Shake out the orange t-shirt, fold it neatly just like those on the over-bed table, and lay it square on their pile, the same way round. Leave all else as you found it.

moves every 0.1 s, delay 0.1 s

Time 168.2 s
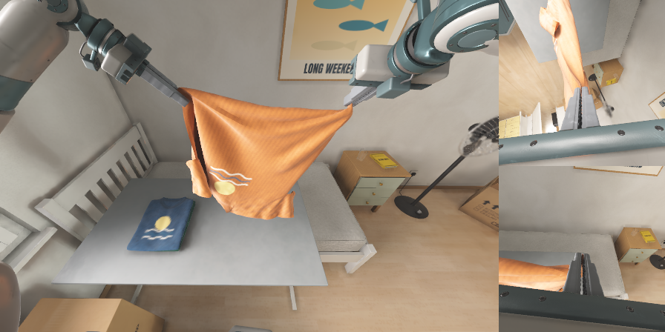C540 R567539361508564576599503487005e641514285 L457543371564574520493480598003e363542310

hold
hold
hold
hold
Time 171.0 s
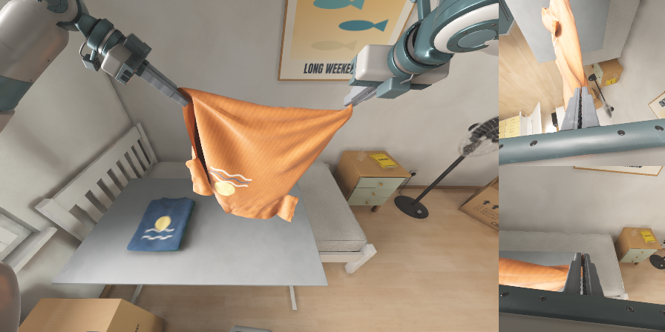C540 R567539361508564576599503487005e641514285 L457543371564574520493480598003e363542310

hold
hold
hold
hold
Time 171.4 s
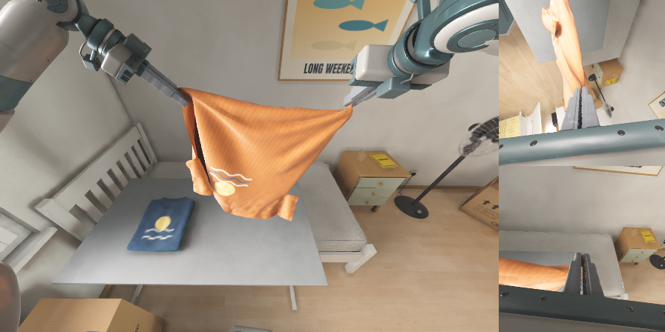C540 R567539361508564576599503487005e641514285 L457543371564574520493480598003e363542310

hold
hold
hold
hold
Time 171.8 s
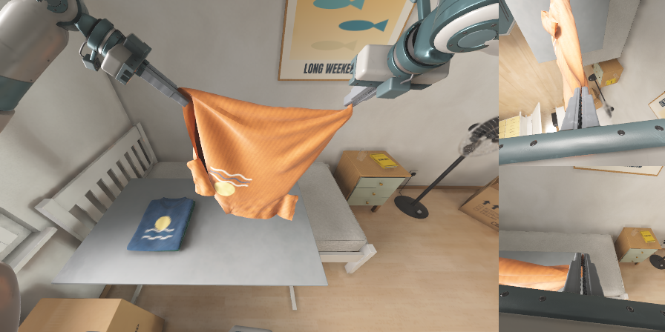C540 R567539361508564576599503487005e641514285 L457543371564574520493480598003e363542310

hold
hold
hold
hold
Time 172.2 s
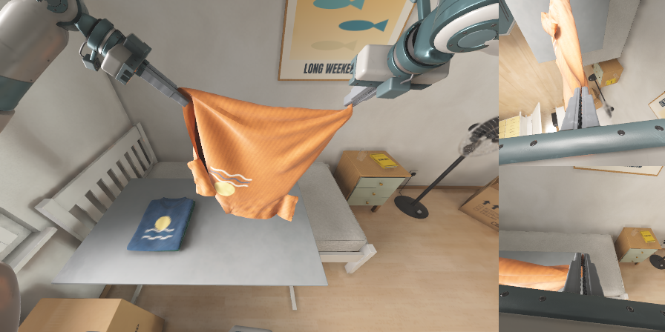C540 R567539361508564576599503487005e641514285 L457543371564574520493480598003e363542310

hold
hold
hold
hold
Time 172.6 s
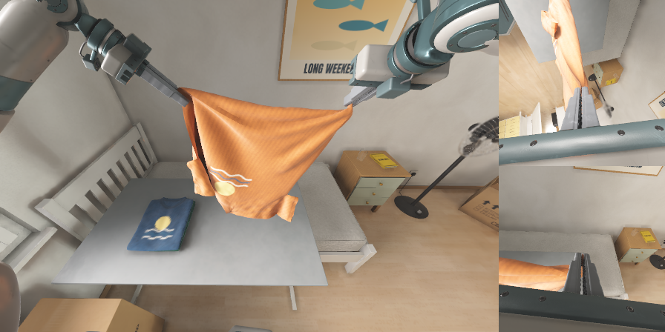C540 R567539361508564576599503487005e641514285 L457543371564574520493480598003e363542310

hold
hold
hold
hold
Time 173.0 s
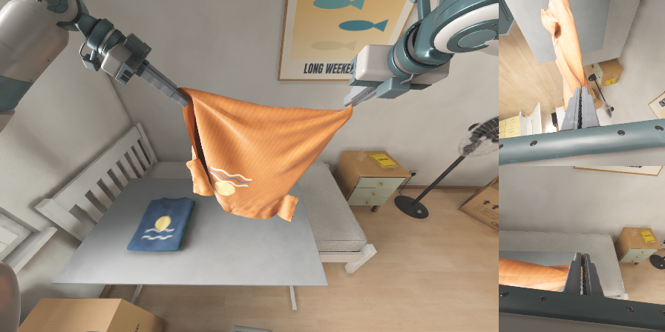C540 R567539361508564576599503487005e641514285 L457543371564574520493480598003e363542310

hold
L500503499500500501500
R501498498 L499509499499501502500
R501497498 L498518498499501504500
L496525498499501506500
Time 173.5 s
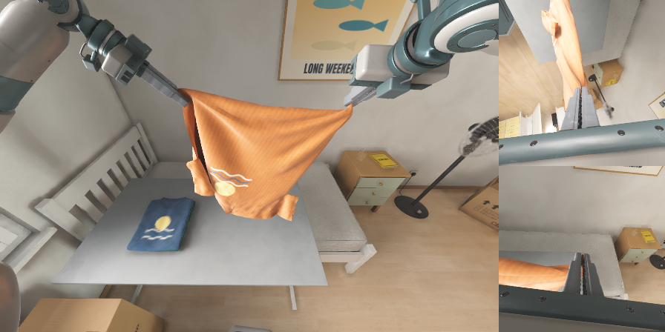C540 R567539361508564576599503487005e641514285 L456544371563575519494480598003e363543311

R502496499 L495533498499501509500
R502496498 L493539498498502511500
R503495498 L492544498498502512500
R503495498 L492546498498502512500
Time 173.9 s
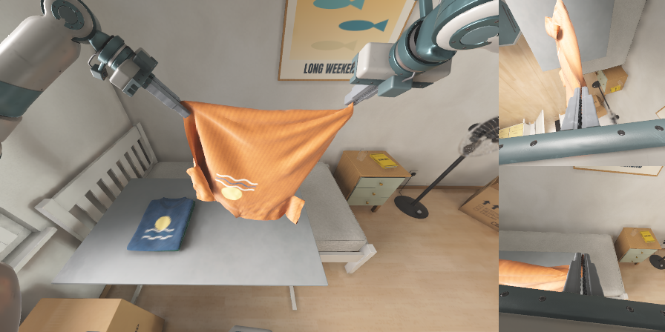C540 R567538361508564576599503487005e641513285 L455555371556581517497481598003e363545311

R503495498 L493542499498502511500
R502495498 L494536498498502510500
L495528498498501508500
R501497498 L496521498499501506500
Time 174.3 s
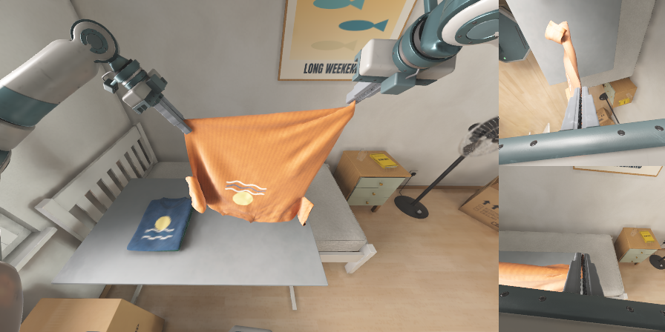C540 R568537360508564576599503487005e641513284 L452568371547587514501484599003e364548312

hold
R501498498
hold
L500500499
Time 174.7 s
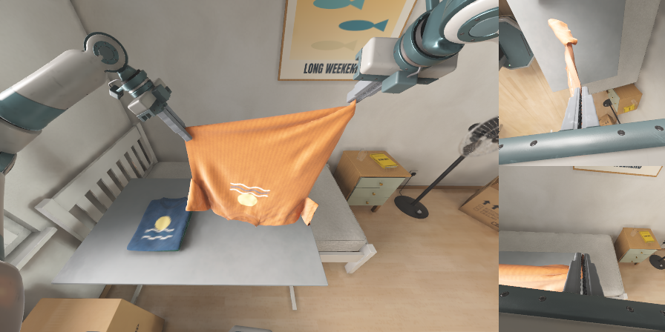C540 R568537360508564576599503487005e641513284 L452573371543589513502484599003e364549312

hold
hold
hold
hold
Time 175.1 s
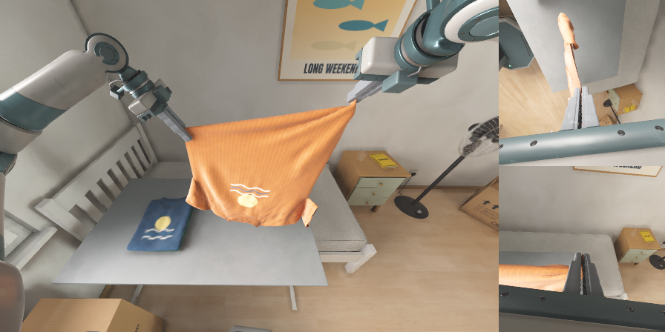C540 R568537360508564576599503487005e641513284 L452573371543589513502485599003e364549312

hold
hold
hold
hold
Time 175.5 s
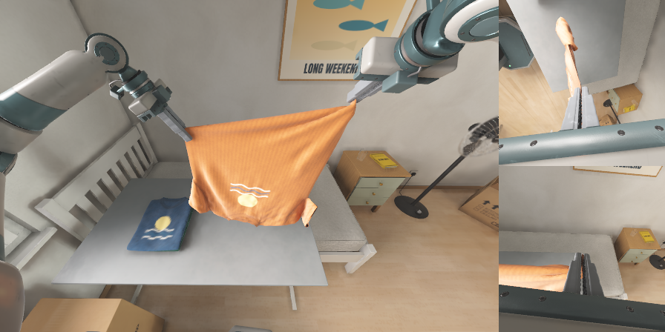C540 R568537360508564576599503487005e641513284 L452573371543589513502484599003e364549312

hold
R499483505 L504496504
R498464513 L507491512
R497437527 L511477525
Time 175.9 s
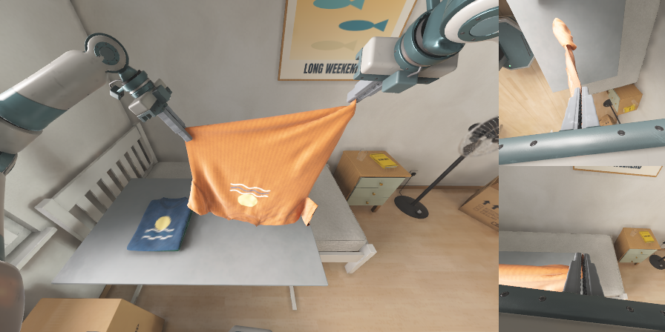C540 R568535361508564576599503487005e640512285 L452573372543589513502484599003e365548313

R497423535 L512466534
R498436530 L510467529
R499465513e487485504 L506484513
R498513479e508504493 L500521480
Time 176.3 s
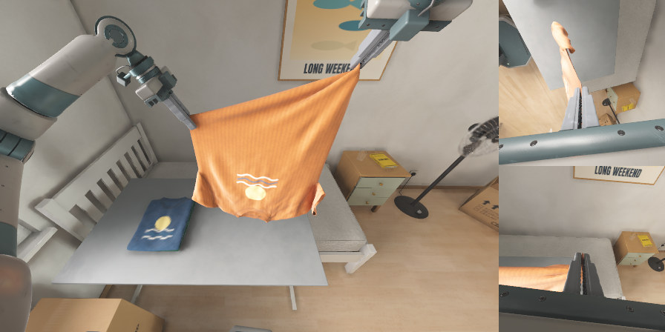C540 R567515371508566575599503487005e632504288 L455564381544589512503485599003e373544320

R496553447e523518486 L496556448e464527469
R494577428e529527485 L493578429
R495565440e521522490 L494564439500500500500
R497535467e510512497 L497534466
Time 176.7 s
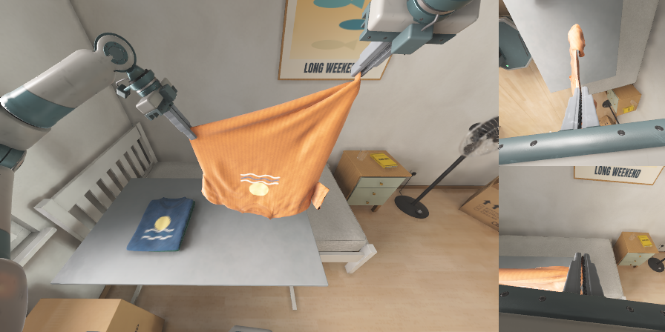C540 R565531355508563577599503487005e639509283 L454582366543589514502483599003e361552309

R502487512e495497505 L501486510
R506447549e481484512 L506446548
R508423569e471475517 L508421568
R507435555 L507433555
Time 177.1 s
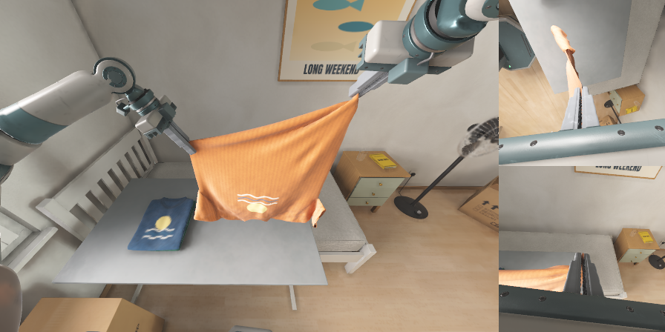C540 R566526361508565575599503487005e636506287 L455576372543589513502485599003e367548316

R504463526 L504463526
R499510482 L498512482
R495550446 L494553447
R493575427 L492577428
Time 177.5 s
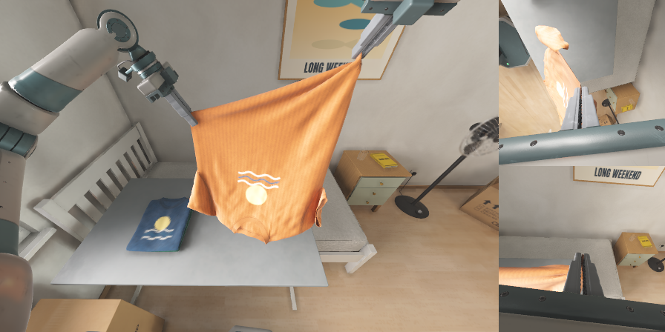C540 R566517368508565576599503487005e635505284 L455567378543590513502485599003e368546315

R494564441 L494565440
R498536470 L497535468
R502488513e495496504 L502486512
R506447549e482483510 L506446548
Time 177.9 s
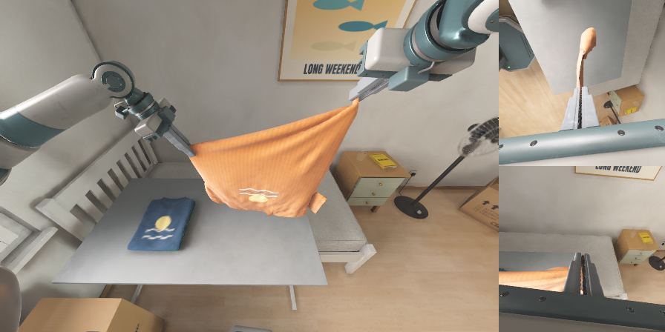C540 R565534354508564577599503487005e640510285 L454584365543589514502484599003e360554310

R508421567e471473515 L508421567
R507433554 L507433554
R504462526 L504463525
R499511483 L498512483
